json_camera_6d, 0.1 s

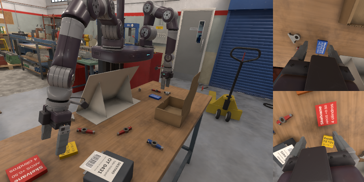R -280 172 482, -22 96 17, -79 -27 55, 94. L 223 -35 1123, -6 93 35, -61 24 -75, 71. Base. Camera 463, 7 -93 -36
{"right": {"position": [-0.280, 0.172, 0.482], "rotation": [-0.575, 0.014, -0.818, -0.789, -0.274, 0.550], "gripper": 0.094}, "left": {"position": [0.223, -0.035, 1.123], "rotation": [0.789, 0.265, -0.555, -0.611, 0.244, -0.753], "gripper": 0.071}, "base": [0.000, 0.000, 0.000]}

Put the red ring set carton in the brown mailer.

{"right": {"position": [-0.296, 0.187, 0.463], "rotation": [-0.598, -0.005, -0.801, -0.769, -0.279, 0.576], "gripper": 0.094}, "left": {"position": [0.223, -0.035, 1.124], "rotation": [0.789, 0.266, -0.554, -0.611, 0.244, -0.753], "gripper": 0.071}, "base": [0.000, 0.000, 0.000]}
